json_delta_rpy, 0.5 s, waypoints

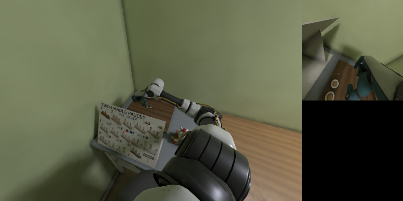R 471 -402 168, 6 14 -99, 97 23 9, 34, tips 15 13 110, 15 80 111, 6 44 74, -10 40 66, -22 39 60. Base. Head -48 42. Camera 48 -68 689, 50 -55 -67, -74 -67 0

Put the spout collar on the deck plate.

{"arm": {"position": {"x": 25.6, "y": -107.0, "z": -66.8}, "rotation": {"roll": 3.5, "pitch": 4.8, "yaw": -30.8}, "grip": 0.36, "thumb": {"thumb_x": 0.0, "thumb_y": -0.2, "thumb_z": 0.0}, "index": {"index_x": 0.0, "index_y": 0.0, "index_z": 0.1}, "middle": {"middle_x": 0.0, "middle_y": 0.0, "middle_z": -0.1}, "ring": {"ring_x": -0.1, "ring_y": 0.1, "ring_z": 0.0}, "little": {"little_x": -0.3, "little_y": -0.5, "little_z": 0.0}}, "head": {"pan": 0.1, "tilt": 0.0}}
